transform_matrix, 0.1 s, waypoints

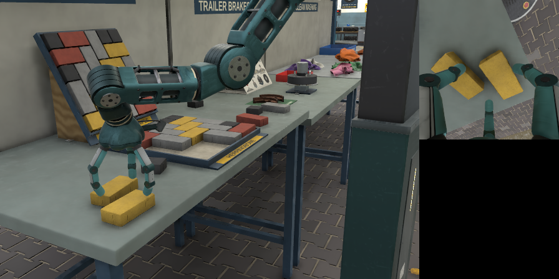R 341 364 58, 1 -2 -100, -56 83 -2, 98, tips 0 -57 152, 50 29 153, -50 29 153. Base. Camera -312 928 414, 57 -77 -29, -81 -59 -2
matrix: -0.827 -0.562 0.005 0.341 -0.562 0.827 -0.018 0.364 0.006 -0.018 -1.000 0.058; gripper: 0.098; thumb: 0.000 -0.057 0.152; index: 0.050 0.029 0.153; middle: -0.050 0.029 0.153
base: 0.000 0.000 0.000

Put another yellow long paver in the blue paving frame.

matrix: -0.809 -0.588 0.004 0.332 -0.588 0.809 -0.004 0.384 -0.001 -0.006 -1.000 0.052; middle: -0.050 0.028 0.153
